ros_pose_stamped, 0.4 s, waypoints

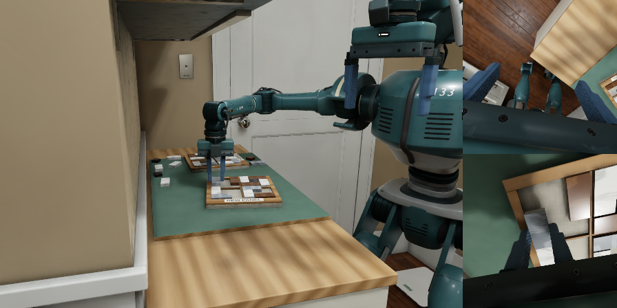R 409 -454 55, 1 1 -100, -80 60 0, 28. L 480 96 335, 0 0 -100, 0 -100 0, 110. Base. Camera 1024 361 398, -62 -74 -25, -77 64 -1
right_pose: {position: {x: 0.4088, y: -0.4545, z: 0.0555}, orientation: {x: -0.449, y: 0.893, z: 0.003, w: 0.008}}
right_gripper: {position: 0.0279}
left_pose: {position: {x: 0.4803, y: 0.0961, z: 0.3354}, orientation: {x: -1.000, y: 0.000, z: 0.000, w: 0.000}}
left_gripper: {position: 0.1100}
base: {forward: 0.0000, left: 0.0000, turn_left: 0.000}

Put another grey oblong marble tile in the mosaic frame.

right_pose: {position: {x: 0.4115, y: -0.4539, z: 0.0465}, orientation: {x: -0.449, y: 0.893, z: 0.002, w: 0.008}}
right_gripper: {position: 0.0220}
left_pose: {position: {x: 0.4803, y: 0.0962, z: 0.3353}, orientation: {x: -1.000, y: 0.000, z: 0.000, w: 0.000}}
base: {forward: -0.0001, left: 0.0000, turn_left: 0.000}
